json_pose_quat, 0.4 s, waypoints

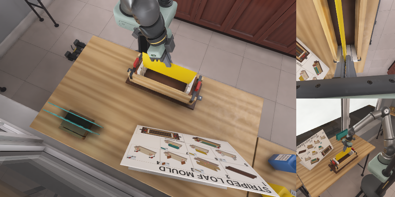R 383 328 194, 0 44 -90, -100 0 0, 2. Base. Camera 719 380 701, -31 -12 -94, -40 92 1
{"arm": {"position": [0.383, 0.328, 0.194], "rotation": [0.162, -0.689, 0.689, 0.160], "gripper": 0.002}, "base": [0.000, 0.000, 0.000]}

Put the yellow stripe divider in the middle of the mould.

{"arm": {"position": [0.383, 0.329, 0.146], "rotation": [0.162, -0.688, 0.689, 0.161], "gripper": 0.000}}
